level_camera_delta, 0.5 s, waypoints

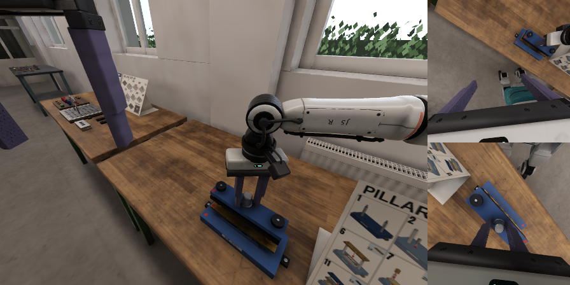R 93 372 270, 0 100 0, -100 0 -2, 42. L -183 99 165, 0 100 0, 100 0 2, 128. Base. Camera 528, 0 55 84, 100 0 0

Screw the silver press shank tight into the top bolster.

R500500500500495499458 L499500500 B499500500
